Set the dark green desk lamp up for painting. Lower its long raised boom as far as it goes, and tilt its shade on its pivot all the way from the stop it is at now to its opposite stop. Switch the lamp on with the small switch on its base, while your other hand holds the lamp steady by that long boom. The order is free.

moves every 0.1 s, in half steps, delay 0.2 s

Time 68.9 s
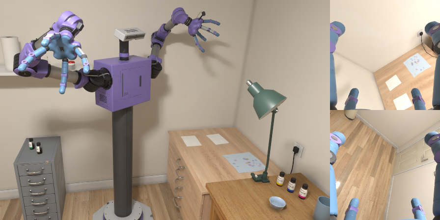C522 R409554478504550413400501496196t500390679i609500679m500609679r391500679 L587545734587550507522474406195t500610679i610500679m500390679r390500679

hold
Lt500491504i495500502m500505502r505500502
Lt500455512i483498507m500517507r517499507
Lt500417508i445496512m499555512r555498512
Lt500392487i433495509m499567509r567497509
Lt500409472i437497502m499563502r563497502
Li465498498m500536498r536498498
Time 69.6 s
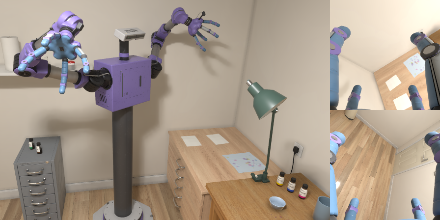C522 R409554478504550413400501496196t500390679i609500679m500609679r391500679 L587545734587550507522474406138t500566691i591498686m500409686r409499686

Lt500480487i493499500m500507500r507499500
Lt500494495i501500500m500499500r499500500
Lt500505504i494502491m500504490r504501490
Lt500513509i492504468m501508469r508503469
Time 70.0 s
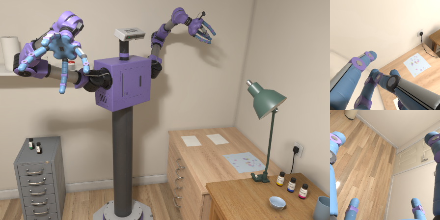C522 R409554478504550413400501496196t500390679i609500679m500609679r391500679 L587545734587550507522474406000t500477664i534495690m499466690r466496690

Lt500519512i497505450m501500449r500503449
Li507503454m501495456r492502455
Lt500515509i511502474m501502469r490501474
Lt500509505m500496493r495501491
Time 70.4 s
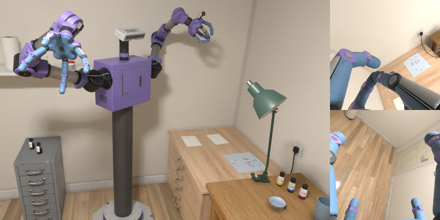C522 R409554478504550413400501496196t500390679i609500679m500609679r391500679 L587545734587550507522474406000t500480666i523498659m499465668r476499660

Li504500497m500498496r497501497
Rt500501500i499500500m500499500r501500500 Lt500504503m500498495
R507502495500496498500t500512500i488500500m500488500r512500500 L509504493498502502500m500499496r499500499
R519502489501490492500 L523510480495506505500
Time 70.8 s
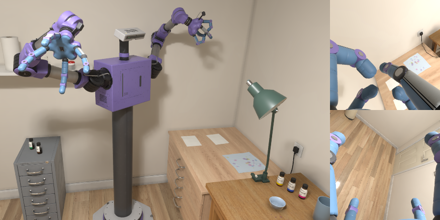C522 R409554478504550413400501496196t500390679i609500679m500609679r391500679 L587545734587550507522474406013t500499678i534500633m500466636r467500633

R532504483502484486500t500510499i489500499m500489499r511500499 L539516464491510509500
R543504477503480481500t500506499i490500499m500490499r510500499 L550522454490514512500
R551506474503476479500t500505500i489500500m500489500r511500500 L558528445488516514500
R557504475503472477500t500506500i488500500m500488500r512500500 L568536441484518515500
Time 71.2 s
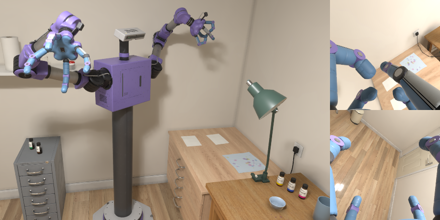C522 R413554476512550414401506490175t500403679i597500679m500597679r403500679 L592547730585553502520471406015t500500679i534500632m500466632r466500632

R559504477502472473500t500507500i487500500m500487500r513500500 L570540439482518515500
R559502477504472473500t500508500i488500500m500488500r512500500 L570540439482518515500
R561502479504472473500t500508500i488500500m500488500r512500500 L570542441482518515500
R560502479502472473500t500509500i488500500m500488500r512500500 L570544443482520513500
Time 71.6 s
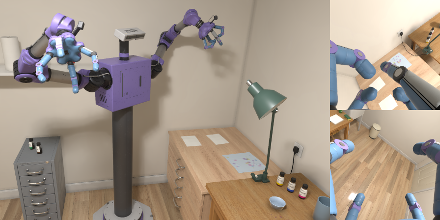C522 R425555471535548420406523473153t500410679i583500679m500583679r417500679 L605555718578561486512463408015t500500679i534500632m500466632r466500632

R560504479502472471500t500509500i495500500m500495500r505500500 L571546445480518513500
R559506477501474469500t500510500i495500500m500495500r505500500 L568548443479518511500
R559508477499474470500t500510500i496500500m500496500r504500500 L567552445479518511500
R562508481499474470500t500505500i499500500m500499500r501500500 L569556447479518509500
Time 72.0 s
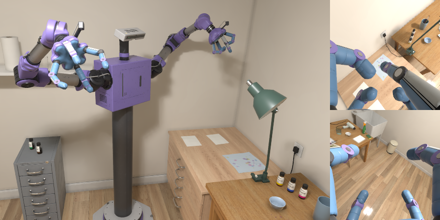C522 R438556467559542430420540456129t500421679i570500679m500570679r430500679 L620564705568566468505452412015t500500679i534500632m500466632r466500632

R560510481499476470500t500507500i487500499m500487499r512500499 L567558449479516509500
R560514481499478470500i499500500m500499500r501500500 L563560450477516508500
R560516483499480468500t500510499i487500498m500487498r513500498 L564564452477516508500
R558518485499480468500t500501500i504500500m500504500r496500500 L562570452475514506500
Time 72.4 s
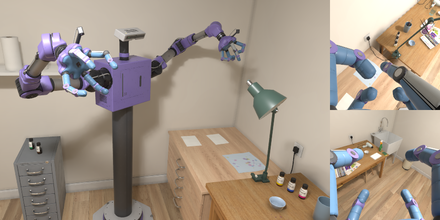C522 R451557463578527443439556444116t500431679i566500679m500566679r434500679 L633576693557565450499440420015t500500679i534500632m500466632r466500632

R553516492499482466500 L558572457474512504500
R554518494499484466500i507500501r493500501 L556574457472512504500
R552520496499486466500 L553578462472510504500
R549520501501486465500 L548578467472508502500
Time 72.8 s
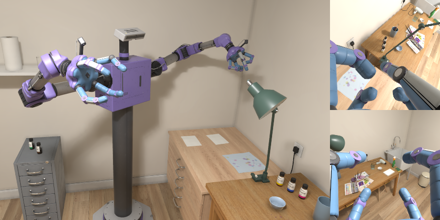C522 R464560462589508455462567437107t500436679i562500678m500562678r437500678 L646590683548558434494427432015t500500679i534500632m500466632r466500632

R543520506501488469500 L542576469472506502500
R539518506502490471500 L536572472474504502500
R537518506502492471500 L529570477476502500500
R540518510504494471500 L526574482474500500500
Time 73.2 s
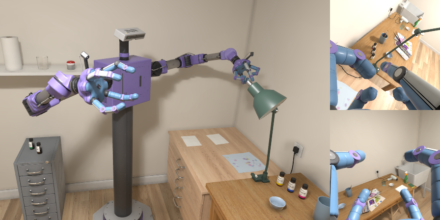C522 R474563462592486464486574435111t500434679i565500679m500565678r435500679 L656606676542544421493415448015t500500679i534500632m500466632r466500632

R541520514505496469500 L524582484472498500500
R547522517505500467500 L522588483470494501500
R554528520507502467500 L517596479468492501500
R561528527511506464500 L511602478467488499500
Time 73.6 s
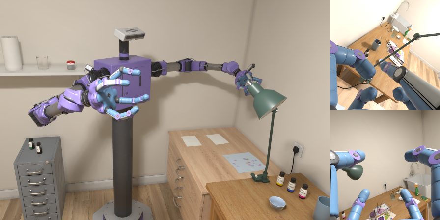C522 R482566464589468467505577437111t500434679i565500679m500565678r435500679 L661621671541529413492406465015t500500679i534500632m500466632r466500632

R566526533513508466500 L505604481470484501500
R564522535514510470500 L500596484474480502500
R551512531512510474500 L496578484480482503500
R543508530511510478500 L494564485484484502500
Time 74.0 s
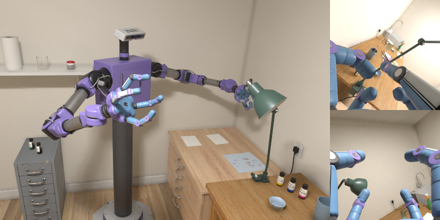C522 R494571469577450461521578442111t500434679i565500679m500565678r435500679 L664642667548509413494401487015t500500679i534500632m500466632r466500632

R543506530511508482500 L494562487486484502500
R552504535518510483500 L491572481486480504500
R561500541524510482500 L490578477489476506500
R554502538522506487500 L490568477491478507500
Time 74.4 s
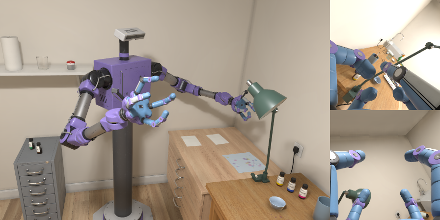C522 R503574475565442451531579447111t500434679i565500679m500565678r435500679 L663656664558498419497400500015t500500679i534500632m500466632r466500632

R541500528517502493500 L491548483493482505500
R532500522514500498500 L490534485495486505500
R532500524514500498500 L492534487497488505500
R532500522514500498500 L496536486499488506500
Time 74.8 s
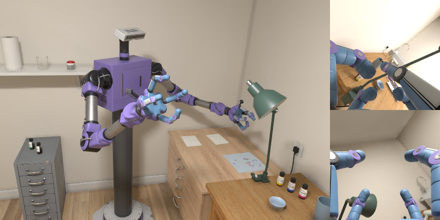C522 R514574482557444440536583457111t500434679i565500679m500565678r435500679 L662670660570495429500400507015t500500679i534500632m500466632r466500632

R536498527516498498500 L493540481499486508500
R557496542523492503500 L489558467498478514500
R580490559529486506500 L485576454499472520500
R587486570530482510500 L482580446500472526500
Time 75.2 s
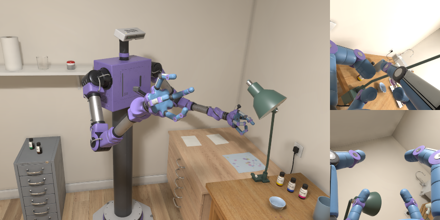C522 R521574487557450434537587467111t500434679i565500679m500565678r435500679 L661677657577497436503400509015t500500679i534500632m500466632r466500632

R586482572526480514500 L481574444503478532500
R584480574525478516500 L481570442505484536500
R584482572523478517500 L481566440508490537500
R585484570523478517500 L481562440510494539500
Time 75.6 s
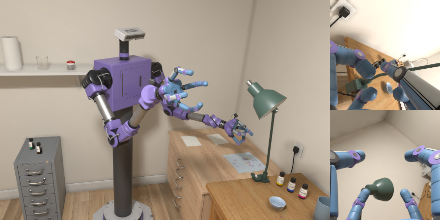C522 R538572501566467433534593488111t500434679i565500679m500565678r435500679 L658694647587511451519402512015t500500679i534500632m500466632r466500632

R585486568523478519500 L483558440510498541500
R588492564523480521500 L485554438510502541500
R592500561523480521500 L484550436508504539500
R594506557523480521500 L484546436510504539500
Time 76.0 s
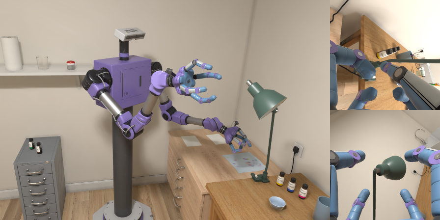C522 R556569516579487440523597508111t500434679i565500679m500565678r435500679 L655708634583537458544410508015t500500679i534500632m500466632r466500632

R591510553521480519500 L482540436510504539500
R584514550519482519500 L481530440510506537500
R573516544517486518500 L482524448509506531500
R556514534512490512500 L486516458508504523500
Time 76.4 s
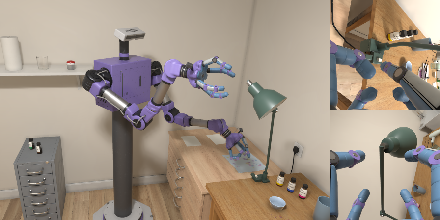C522 R576571529587507451507596525111t500434679i565500679m500565678r435500679 L651719621569560459566425501015t500500679i534500632m500466632r466500632

R538512523509492509500 L487510470507502517500
R518506511 L492502485503502510500
hold
L500500502
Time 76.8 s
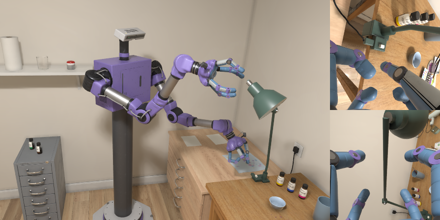C522 R588574537589520459495594534111t500434679i565500679m500565678r435500679 L647723611556573461579438496015t500500679i534500632m500466632r466500632

hold
hold
hold
R517504489t500508500i492500500m500492500r508500500 L506508497
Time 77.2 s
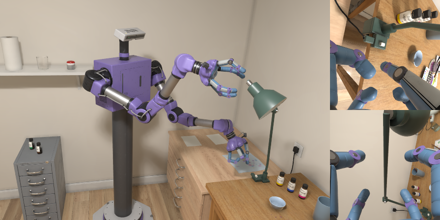C522 R589574538589521460494594535111t500434679i565500679m500565678r435500679 L647723611554574461579439495015t500500679i534500632m500466632r466500632

R535510480t500512500i488500500m500488500r512500500 L511514492
R554514472t500512500i488500500m500488500r512500500 L516520487
R562514466t500512500i488500500m500489500r512500500 L520522485
R562514466t500512500i488500500m500489500r512500500 L524528482
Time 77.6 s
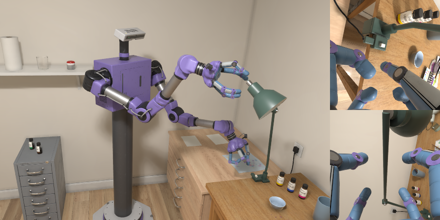C522 R594575535589521460494593535094t500443679i557500679m500557678r443500679 L648725610554574461579440495015t500500679i534500632m500466632r466500632

R556514469t500512500i488500500m500489500r512500500 L525532480
R541510480t500512500i488500500m500489500r512500500 L524530482
R528506486t500512500i488500500m500489500r512500500 L522530485
R513504492t500512500i488500500m500489500r512500500 L516528487
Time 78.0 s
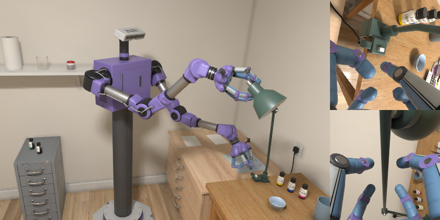C522 R607578529589521460494593535067t500458679i543500679m500544679r456500679 L653732606554574461580440495015t500500679i534500632m500466632r466500632

Rt500512500i488500500m500488500r512500500 L512524488
R500500500t500512500i487500500m500488500r513500500 L509520493
Rt500512500i487500500m500488500r513500500 L505518495
Rt500512500i487500500m500488500r513500500 L502516498
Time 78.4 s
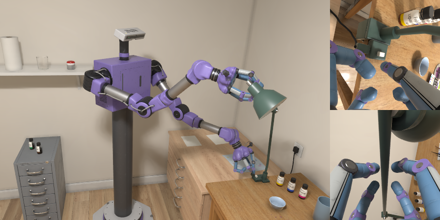C522 R609579527589521460494593535038t500473679i530500679m500531679r470500679 L657737604554574461579440495015t500500679i534500632m500466632r466500632

Rt500506500i493500499m500487500r507500499 L500516500
Rt500505500i493500499m500494500r500500499 L500514500
Rt500506496i492500495m499492494r511501494 L500512500
Rt500515491i480500487m498480486r524501486 L500508500
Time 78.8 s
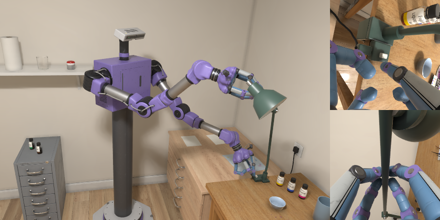C522 R609579527589521460494593535016t500484680i517500679m501520681r480499680 L657741603554574461579439495015t500500679i534500632m500466632r466500632

Rt500521485i472500479m498470478r535501477 L500506500
Rt500520486i472499480m497470479
Rt500521485i470498478m495470478r530504478
Rm495470478r530504478
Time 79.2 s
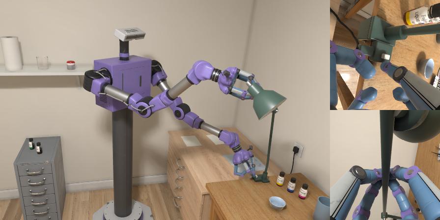C522 R610579527589521459494594535006t500489676i511501676m503515677r487497677 L657743603554574461579439495015t500500679i534500632m500466632r466500632

Ri471497478r530505478
hold
hold
Rm494470478
L498498502
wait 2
Rt501521485i471496478m493470477r530506478
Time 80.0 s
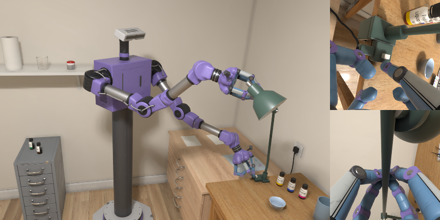C522 R610579526589521459494594535005t500490676i510501675m503514676r488497676 L657742603554574461579439495015t500500679i534500632m500466632r466500632

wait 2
L504498501
Rt501521485i471495478m492470477r530507478 L509496503
Rt501520485 L513496504502500500500
Rt501520485i472494478r530508478 L515496504
Rt501520485 L517498504
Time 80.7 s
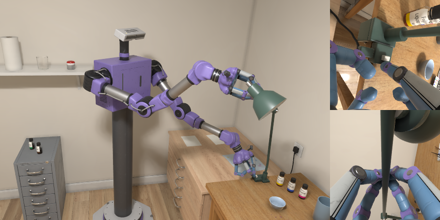C522 R610579526589521459494594535005t500490676i510501675m503514676r488498676 L659742604554574461579440495015t500500679i534500632m500466632r466500632

Rt501520486m491470477 L517498506t500502501
Rt501520486 L515498504t500503501
Rt501520486 L511498504
Rt501520485i472493478 Lt500504502
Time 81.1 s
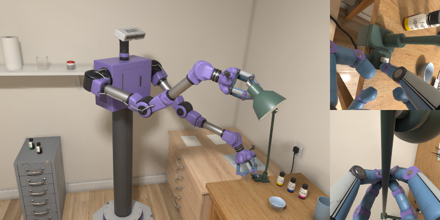C522 R610580526589521459494594535005t500490676i510501675m503514676r488498676 L662742604554575461579440494013t500498678i534500632m500466632r466500632

Rt502520485r530509478 Lt500504503
Rt502520486m490470477 Lt500504503
R491494507t502520486 Lt500506504
Rt502520486 Lt500507504
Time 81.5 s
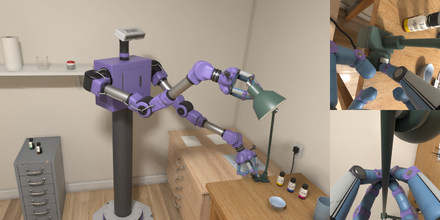C522 R610580526589521459494594535005t500490676i510501675m503514676r488498676 L663742604554575461580440494011t500497677i534500632m500466632r466500632

R489502506504500497500t502520486i472492479 L498494502
R484516500507500493500t502520486r530510478 L490486500t500506503
R479536493511500490500t502521486m489470477 L482476499t500506503
R474552488514500486500t502521485 L474470500t500505502
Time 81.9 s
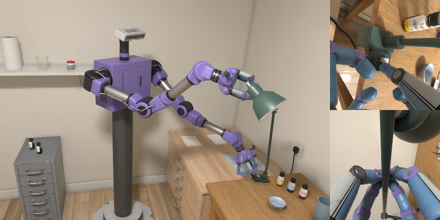C522 R610580526589521460495593536005t500490676i510501675m503514676r488498676 L662742605554575461580440494013t500498678i534500632m500466632r466500632

R474562486518500483500t502521485 L466466505t500499499
R474570486520500483500t502521485i472492478 L461460512t500497498
R474574488521500481500t502521485i472491478 L458460518500502500500
R476578489521500481500t502521485r530511478 L459458522
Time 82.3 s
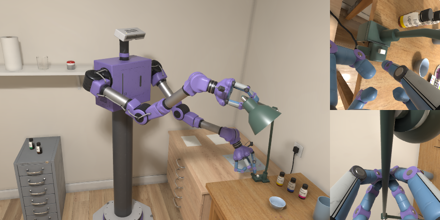C522 R606592522591516461504589546005t500490676i510501675m502514676r488498676 L656735605554575461579439494017t500503680i534500632m500466632r466500632

R479580493519500481500t502521485 L459460524
R481578495519500481500t502521485m488469476 L461460524
R484576498519500481500t502521485 L465464521
R486570500520500483500t502521485 L470468519
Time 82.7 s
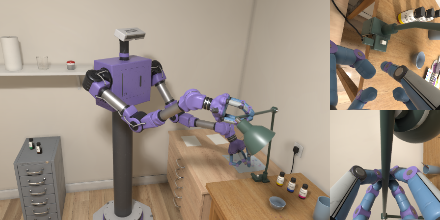C522 R603608519592510463515580558005t500490676i510500675m502514676r488498676 L648727610554574461579439494015t500500679i534500632m500466632r466500632

R488560504516500485500t503521485i472490478 L476476516
R490546503510500488500t503521485 L482482513
R491530505507500493500t503521485m487469476r530512478 L489486508
Ri471500477m498470477r532502475
